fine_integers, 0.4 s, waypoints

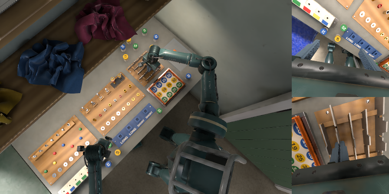R 451 -470 45, 7 16 -98, 92 -39 0, 2. L 472 90 231, 0 0 -100, 0 -100 0, 110. Base. Camera 292 -33 1239, 9 -21 -97, -93 -38 0
45106,-47047,4546,-25274,-16817,-2330,233,47213,9011,23138,-31415,-3,10,11000,0,0,0

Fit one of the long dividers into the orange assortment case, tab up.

41791,-45649,9141,-25377,-16885,-2011,0,47201,9021,23147,-31417,-3,5,11000,0,0,0
